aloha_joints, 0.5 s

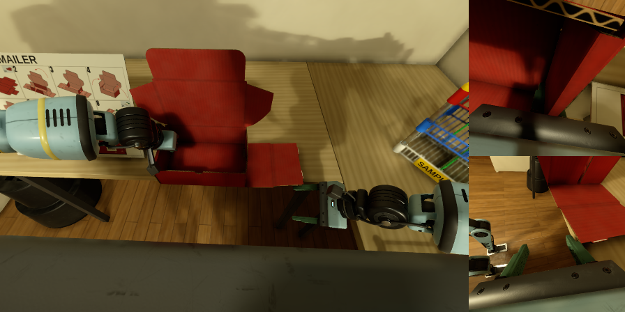R joints 91 65 -112 120 -112 12 -37, 383 -174 788, 26 70 -67, 95 -7 30, 74. L joints 107 47 -109 107 -127 60 -106, 538 232 826, 41 0 -91, 0 100 0, 9. Torso joints 435. Base. Head 2 56. Camera 168 3 1334, 57 2 -82, 4 -100 0
[1.865, 0.814, -1.898, 1.874, -2.216, 1.051, -1.843, 0.08, 1.586, 1.142, -1.961, 2.097, -1.948, 0.208, -0.654, 0.67, 0.435, 0.000, 0.000, 0.000, 0.039, 0.971]

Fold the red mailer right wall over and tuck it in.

[1.846, 0.814, -1.905, 1.864, -2.251, 1.030, -1.829, 0.07, 1.717, 1.095, -1.901, 2.065, -1.354, 0.375, -1.469, 0.67, 0.434, 0.000, 0.000, 0.000, 0.039, 0.971]
